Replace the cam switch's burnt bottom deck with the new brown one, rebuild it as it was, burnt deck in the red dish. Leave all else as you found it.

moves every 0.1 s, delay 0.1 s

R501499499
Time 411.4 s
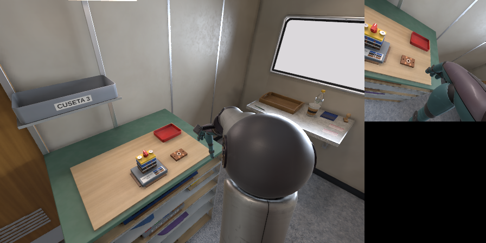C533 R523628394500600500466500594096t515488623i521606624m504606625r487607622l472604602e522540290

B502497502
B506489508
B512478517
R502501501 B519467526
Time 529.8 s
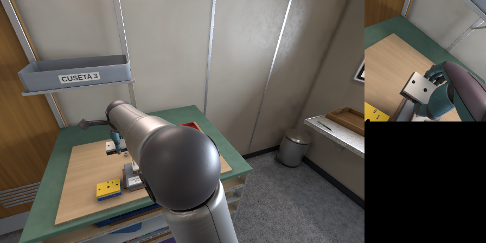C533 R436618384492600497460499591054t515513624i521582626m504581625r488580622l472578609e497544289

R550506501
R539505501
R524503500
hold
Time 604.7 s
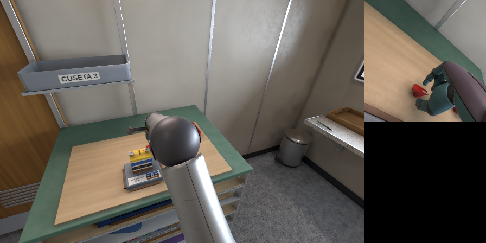C533 R459648419500600500467500594019t514523625i515571625m506543574r490540566l479539560e494558317

R501499499
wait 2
Rt501506500i500495500
hold
Rt501506500i500495500
Rt500505500i500495500
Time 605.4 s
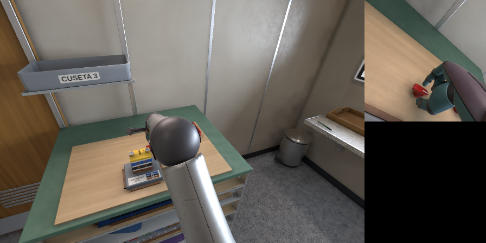C533 R459648419500600500467500594014t515527625i515568626m506543574r490540566l479539560e494558317

Rt500505500i500495500
Rt499505500i500495500
Rt500505500i501494500
Rt500506500i501494500
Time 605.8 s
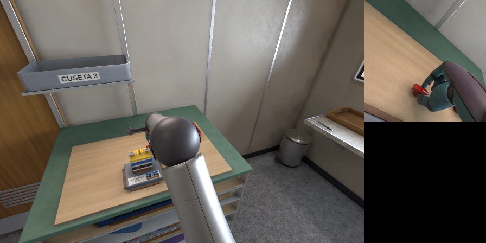C533 R459648419500600500467500594005t515533625i515562626m506543574r490540566l479539560e494558317

Rt500501500i500494500
Rt500505498i500496498
Rt501510496i501491496m500500498r500501499l500501498
Rt502516494i503487494m500500497r500500497l501500497
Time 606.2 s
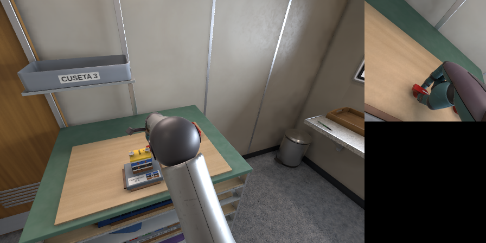C533 R459648419500600500467500594002t515534625i516559626m506544574r490540566l479539560e494558317

Rt502516495i503486495l501501497
Rm500500497r500500497l501501497
Rm500500497r500500497
Rt501514495i501485495m500500497r500500497l500500498
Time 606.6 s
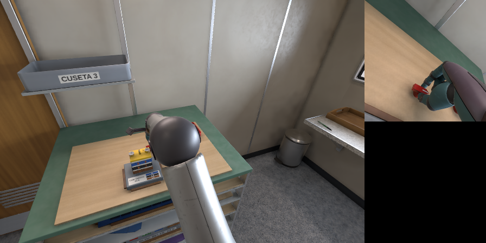C533 R459648419500600500467500594000t515536624i517559625m506544571r490540563l479540556e494558317

Rm500500497r500500497l500500498
hold
R501494499t502514495m500500497r500501497l500501498
R501485499
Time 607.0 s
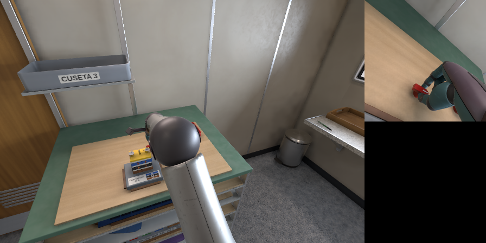C533 R459648419500600500467500594000t515536624i516559626m506544567r490540559l479540554e494558317

R501472497500496500500
R500459494500489500500m500501497r499501499l500501498
R500454490500481500500
R500456487500474500500
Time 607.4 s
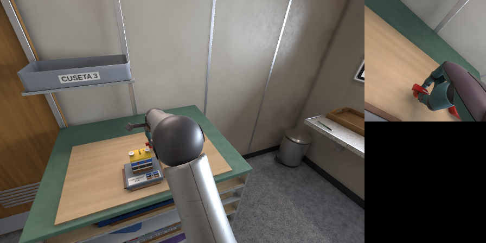C533 R459641418500600500463500593000t515536624i516559626m507544565r490541557l478541552e497555315

R499461485500469500500r500501499
R499465484500467500500
R499467483500466501500
R499469483500466501500
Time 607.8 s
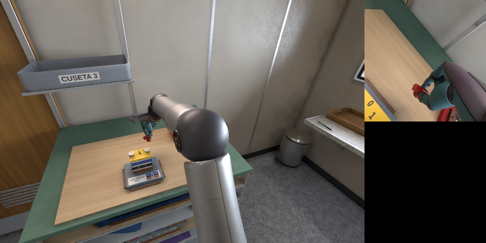C533 R458627413501600500435500576001t515536624i516559626m507545563r490542556l478542551e508552315

R499471483500466501500e515503508
R498473481500467500500e511504509
R498479477499467500500e509505509
R497485473499467500500e509505509
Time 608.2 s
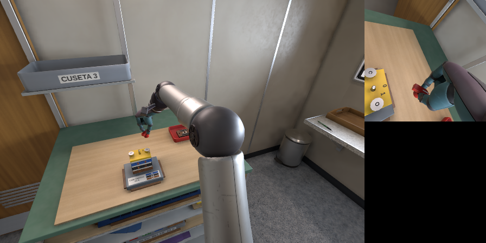C533 R457617408500600501410500545001t515536624i516559626m507545563r490542556l478542551e514552316

R497492469499466500500e507504507
R496498466500466501500
R496502464500467501500
R496505463499468500500
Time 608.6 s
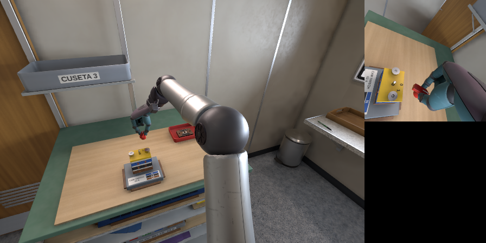C533 R456614398500600500400500506001t515536624i516559626m507545563r490542556l478542551e517553318

R497505467499472500500
R497504473499477500500
R499502482500485500500
R500501490500492500500
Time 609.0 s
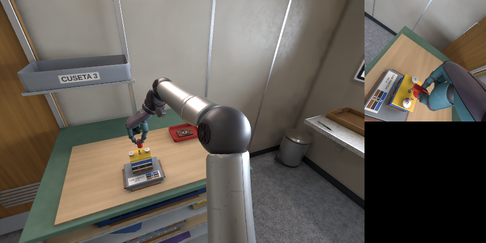C533 R454615387500600500404500473001t515536624i516559626m507545563r490542556l478542551e518553319

hold
hold
R501499499
hold
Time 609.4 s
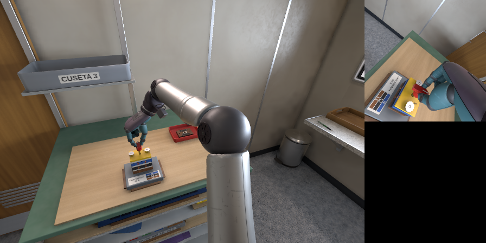C533 R454616384500600500406500466001t515536624i516559626m507545563r490542556l478542551e518553319

R501499499
R501501499498503502500
R502503499497505504500
R502504499497505504500
R502505499499503503500
R501505499
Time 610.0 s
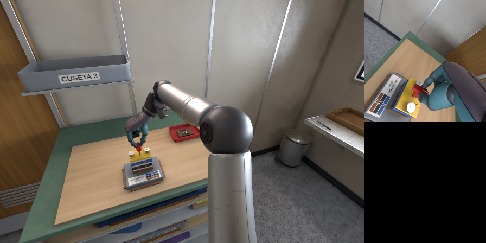C533 R454617384497600498405496470001t515536624i516559626m507545563r490542556l478542551e519553319

R501505499
R501506499
R501506499
R501506499
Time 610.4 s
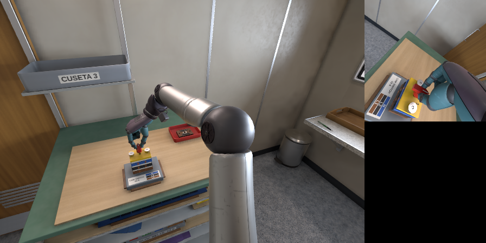C533 R454619384495600498405495471001t515536624i516559626m507545563r490542556l478542551e520553319

R501505499
hold
hold
hold
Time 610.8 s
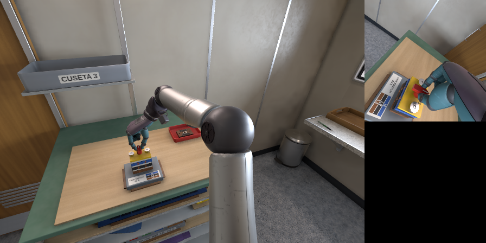C533 R454621384495600498405495471001t515536624i516559626m507545563r490542556l478542551e520553319

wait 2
R501502499500501500500
R501504499
R501506499
R501508499
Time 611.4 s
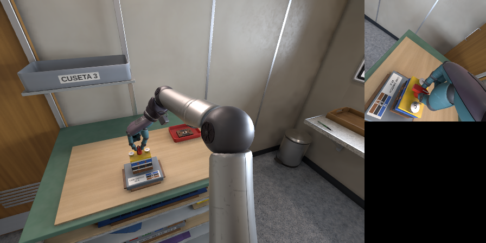C533 R454621384495600498404495471001t515536624i516559626m507545563r490542556l478542551e520553319

R501510499
R501514499
R501517499
R501520499
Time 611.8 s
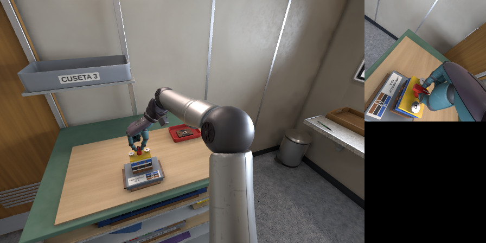C533 R454622385495600498404495472000t514536624i516559626m507545563r490542556l478542551e520553320

R501522499
R502524499
hold
hold
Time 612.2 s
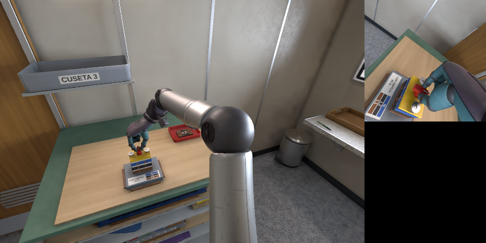C533 R453623385494600499404494472001t514536624i516558625m507545563r490542556l478542551e519554321

R501518499
R501511499
R501505499
R501499499
R501497499
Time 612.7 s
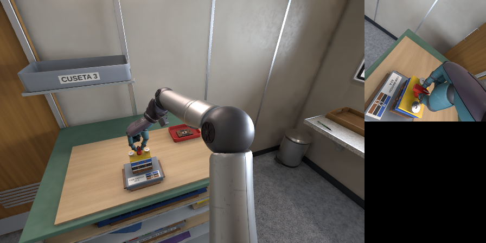C533 R454622385495600498404494472001t514536624i516558625m507545563r490542556l478542551e520554320

R501496499
hold
hold
hold
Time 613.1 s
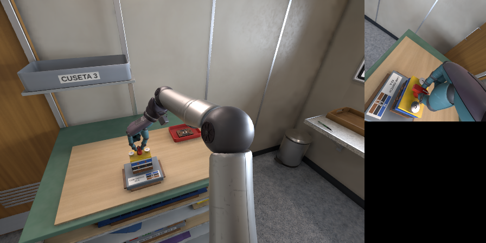C533 R454622384496600498404495471001t515536624i516558626m507545563r490542556l478542551e520554320

Rt501507498i501493498
Rt500500499i500499500
Rt500498500i500502500
Rt500496500i499504500
Rt500490500i499510499m500500502r500499502l500499501
Rt501478500i500522499m500497504r500497503l501497503
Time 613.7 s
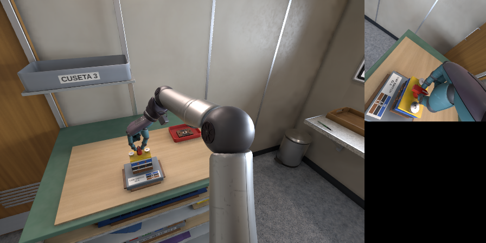C533 R454621384495600498404495471005t514533624i515561626m507545563r490542556l478542551e520553319

Rt501478500i500522499m500499507r500499506l500499504
Ri500515500m500500506r500499504l500499503
Rm500500506r500500503l500500506
Rt500498500m500500505r500500502
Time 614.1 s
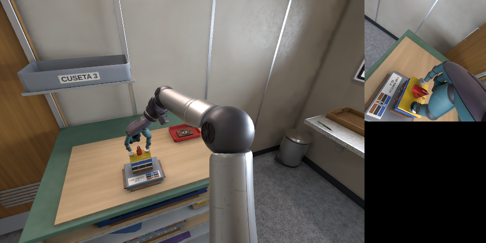C533 R454621384496600498404495471037t515511624i515583625m507543569r490540561l478540554e520553320

Rr500500502
Rr500500502
Rr500500502
Rr500500502
R501495499r500500502
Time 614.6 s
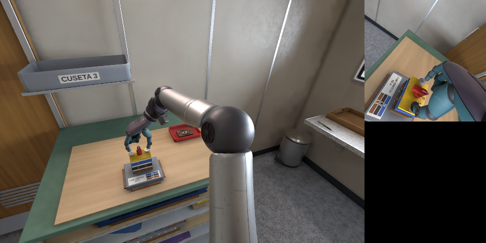C533 R454621384496600498404495471040t515509624i515585625m507543574r490540565l478540559e520553320

R501486499
R502477498
R504470495500501500500
R509469489500504499500
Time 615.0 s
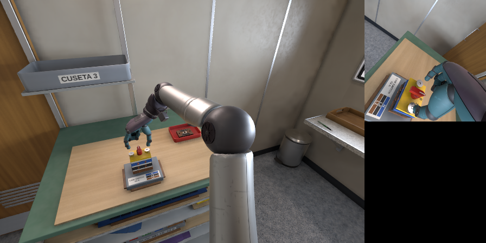C533 R454617384496600498404495471040t515509624i515585625m507543574r490540566l478540559e520553319

R515470481501508498500
R521475474501510498500
R523478470501512497500
R523481471501512497500
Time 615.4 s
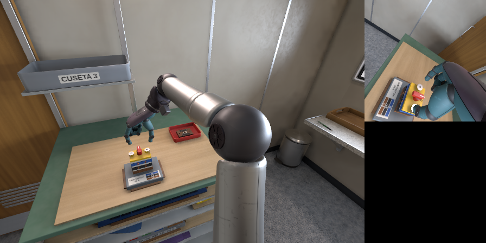C533 R459607378497600499402497480040t515509624i515585625m507543574r490540566l478540559e522547310

R519484475501510498500
R515489482501507499500
R508494490
hold
